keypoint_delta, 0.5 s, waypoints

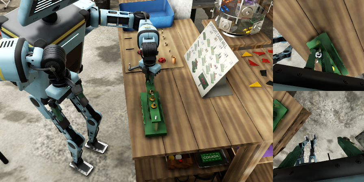R -265 622 554, 0 100 0, -47 0 -88, 110. L 39 865 942, 0 100 0, 76 0 -64, 18. Base. Camera 1012, -3 71 71, 100 4 0

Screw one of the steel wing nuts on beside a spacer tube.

L500507500484500511514500491 B500500500
